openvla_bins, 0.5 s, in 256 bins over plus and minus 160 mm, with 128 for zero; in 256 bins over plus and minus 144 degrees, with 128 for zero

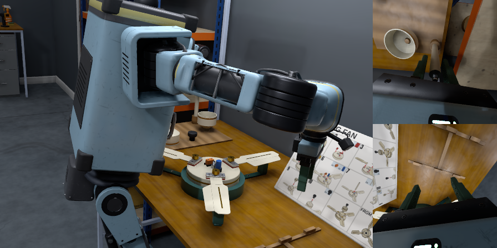R 319 151 1018, -6 94 33, -49 27 -83, 74. L 57 -158 1935, -6 94 34, -39 -33 86, 35. Base. Camera 668, 6 -94 -34

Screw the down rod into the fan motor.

128 128 128 128 128 128 171 128 128 129 128 128 128 20 128 128 128
